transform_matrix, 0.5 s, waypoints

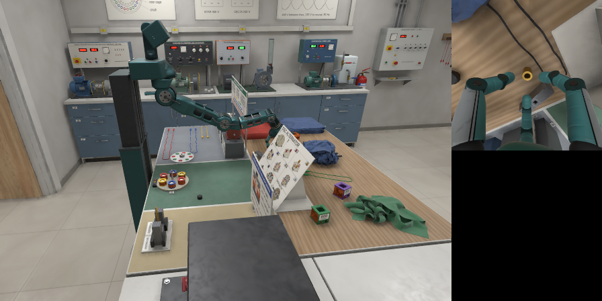R 708 47 72, 1 0 -100, -89 -45 0, 49, tips 0 -33 152, 29 16 152, -28 16 153. Base. Camera 238 -1368 752, 10 90 -42, 99 -11 -1
matrix: 0.449 -0.893 0.006 0.708 -0.893 -0.449 -0.004 0.047 0.007 -0.003 -1.000 0.072; gripper: 0.049; thumb: 0.000 -0.033 0.152; index: 0.029 0.016 0.152; middle: -0.028 0.016 0.153
base: 0.000 0.000 0.000

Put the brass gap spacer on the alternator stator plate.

matrix: 0.449 -0.894 0.006 0.707 -0.894 -0.449 -0.004 0.046 0.007 -0.004 -1.000 0.033; gripper: 0.033; thumb: 0.000 -0.025 0.152; index: 0.022 0.013 0.152; middle: -0.020 0.011 0.152
